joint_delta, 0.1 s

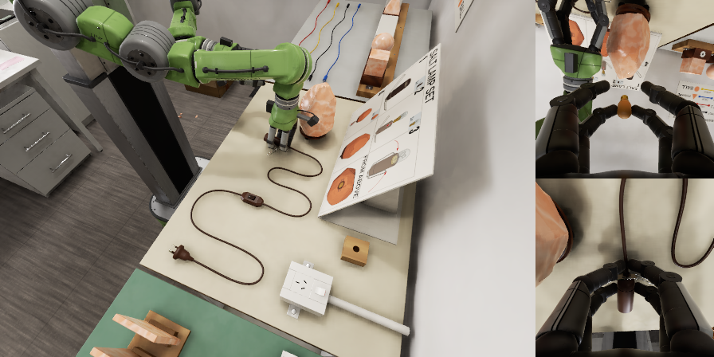R joints -18 7 44 40 142 117 -108, 521 -45 31, -7 0 -100, -5 -100 0, 0, tips 18 -5 148, 18 11 148, -18 19 146, -18 -17 146. L joints -57 -28 5 121 86 75 152, 432 50 188, 98 6 -21, -9 99 -14, 40, tips 18 28 147, 18 -28 147, -18 -16 144, -18 16 144. Torso joints 816. Base. Camera 703 -540 590, -25 52 -82, 92 38 -4

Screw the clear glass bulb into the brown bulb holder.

R506494524500487531483500t500530480i500458471m500460477r500538478 L467503498494502495513501i500500500m500513495r500487495 B500500500
